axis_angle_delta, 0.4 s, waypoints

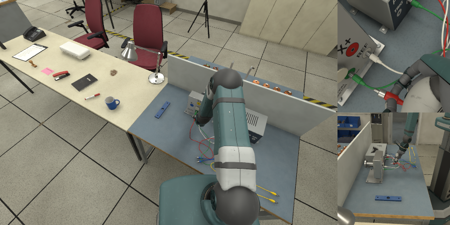R 606 -14 118, 65 46 -60, -21 -65 -73, 1, tips 18 35 106, 19 56 108, 7 45 62. Base. Camera 13 172 1010, 59 -1 -81, -1 -100 0

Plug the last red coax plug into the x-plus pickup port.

position: 2.7 -4.6 0.0; rotation: 0.29 0.18 -0.94 12.8; gripper: 0.1; thumb: 0.3 1.9 -1.1; index: 0.4 -1.7 -1.2; middle: 0.0 0.0 0.0
base: 0.0 0.0 0.0
